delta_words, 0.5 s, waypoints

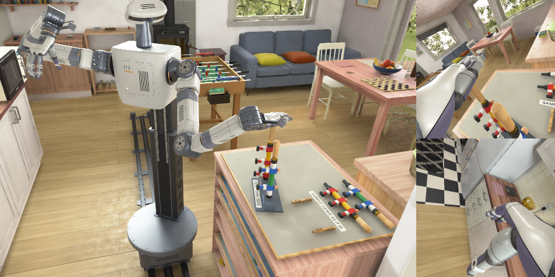R -643 397 1235, 0 100 0, -33 0 -94, 96, tips 15 -12 123, 21 106 124, 4 106 125, -13 107 122, -28 104 102. L 283 591 1073, 36 90 23, -47 39 -79, 29, tips 56 -104 74, 27 -143 97, 4 -153 102, -17 -145 97, -40 -123 85. Base. Camera 932, 1 49 87, 100 -2 0

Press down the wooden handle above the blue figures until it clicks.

R right 0 L right 18 down 39 near 2 tipaway 9 ccw 6 tipleft 6 open 1t500500500i500500501m500500500r500500500l500500500 B500500500
